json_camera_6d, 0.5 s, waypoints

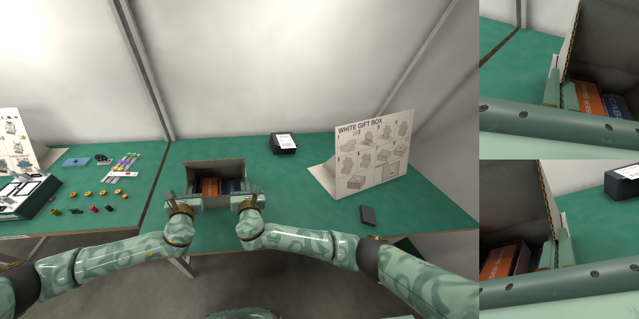R 18 83 607, -8 -55 83, 100 -5 7, 2. L -184 93 592, -10 -54 84, 100 -7 7, 2. Base. Camera 587, 0 -71 -70
{"right": {"position": [0.018, 0.083, 0.607], "rotation": [-0.002, -0.835, -0.550, 0.997, -0.046, 0.065], "gripper": 0.002}, "left": {"position": [-0.184, 0.093, 0.592], "rotation": [-0.023, -0.838, -0.545, 0.995, -0.072, 0.069], "gripper": 0.002}, "base": [0.000, 0.000, 0.000]}

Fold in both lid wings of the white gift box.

{"right": {"position": [0.018, 0.084, 0.607], "rotation": [-0.002, -0.840, -0.543, 0.996, -0.048, 0.071], "gripper": 0.004}, "left": {"position": [-0.184, 0.093, 0.593], "rotation": [-0.021, -0.838, -0.546, 0.995, -0.071, 0.070], "gripper": 0.016}, "base": [0.000, 0.000, 0.000]}
